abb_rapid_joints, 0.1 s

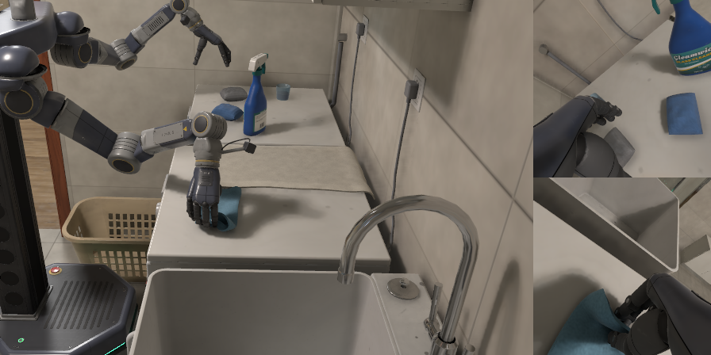R joints -9 57 35 68 -61 -99 58, 562 -383 17, 2 9 -100, -6 -99 -9, 6, tips 15 29 125, 22 49 125, 5 49 126, -12 47 122, -28 49 109. L joints 68 77 -46 83 65 -93 1, 515 447 178, 0 0 -100, -100 0 0, 96, tips 15 12 123, 21 -106 124, 4 -106 125, -13 -107 122, -28 -104 102. Torso joints 500. Camera 620 -1495 744, 6 88 -47, 100 -4 5
T_ROB_R: MoveAbsJ [-9.2,56.7,35.0,67.7,-61.1,-99.4,58.0], vmax, fine, tool0;
T_ROB_R: g_MoveTo 5.6;
T_ROB_R: Set_thumb [14.5,28.5,124.8];
T_ROB_R: Set_index [22.0,49.2,125.3];
T_ROB_R: Set_middle [4.7,49.1,126.4];
T_ROB_R: Set_ring [-12.1,47.3,122.1];
T_ROB_R: Set_little [-27.8,48.9,109.2];
T_ROB_L: MoveAbsJ [67.7,76.6,-45.7,83.2,65.2,-93.3,0.8], vmax, fine, tool0;
T_ROB_L: g_MoveTo 96.0;
T_ROB_L: Set_thumb [15.1,12.0,123.1];
T_ROB_L: Set_index [21.1,-105.7,124.2];
T_ROB_L: Set_middle [4.0,-106.2,125.3];
T_ROB_L: Set_ring [-12.5,-106.9,121.5];
T_ROB_L: Set_little [-28.1,-104.4,102.2];
Set_torso [499.5];

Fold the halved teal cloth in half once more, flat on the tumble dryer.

T_ROB_R: MoveAbsJ [-9.4,56.4,34.6,67.6,-61.7,-99.5,58.3], vmax, fine, tool0;
T_ROB_R: g_MoveTo 0.0;
T_ROB_R: Set_thumb [16.5,47.2,119.8];
T_ROB_R: Set_index [20.5,39.8,121.5];
T_ROB_R: Set_middle [4.9,43.5,123.7];
T_ROB_R: Set_ring [-12.0,47.0,122.0];
T_ROB_R: Set_little [-27.7,48.9,109.2];
T_ROB_L: MoveAbsJ [67.6,76.6,-45.7,83.1,65.2,-93.4,0.8], vmax, fine, tool0;
